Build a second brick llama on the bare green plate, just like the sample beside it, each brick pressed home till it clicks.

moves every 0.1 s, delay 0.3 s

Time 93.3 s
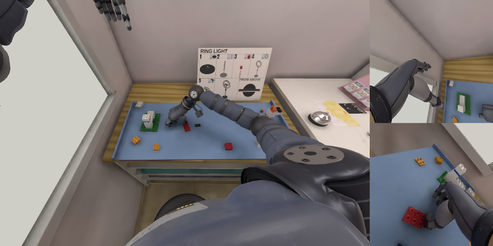C553 R489641352500600500404500474027t516517607i516576608m506544574r490540566l478539559e577599320 L450529375500600500555500417096t515512623i521394624m504394625r487393622l472396602e431515288 E476553

R500493500
hold
hold
hold
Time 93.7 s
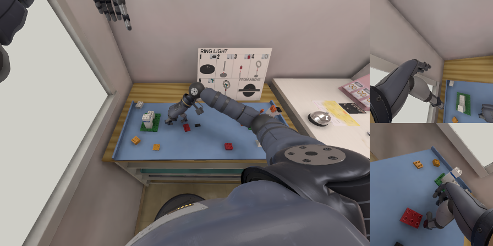C553 R489636353500600500404500474027t516517607i516576608m506544574r490540566l478539559e578598321 L451529375500600500555500417096t515512623i521394624m504394625r487393622l472396602e431515288 E476553

R500492500
R501486499
R508490495
R515502490
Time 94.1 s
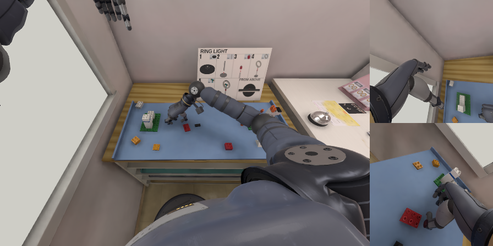C553 R489635352500600500404500474027t516517607i516576608m506544574r490540566l478539559e578598322 L450529375500600500555500417096t515512623i521394624m504394625r487393622l472396602e431515288 E476553

R515512491
R509517495
R503516498
R501512500
